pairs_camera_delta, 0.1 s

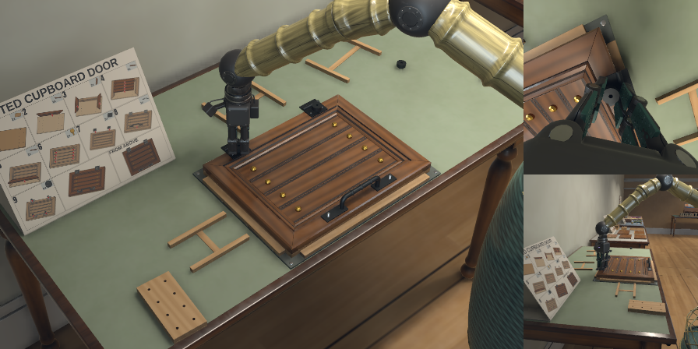R -57 -78 1921, -1 71 70, 0 -70 71, 24. Base. Camera 1361, 1 -71 -70

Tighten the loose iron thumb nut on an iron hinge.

position x=+0 y=+0 z=+0 rotation rx=+0.0 ry=-5.2 rz=-5.5 grip=+11 | base forward=+0 left=+0 turn_left=+0.0
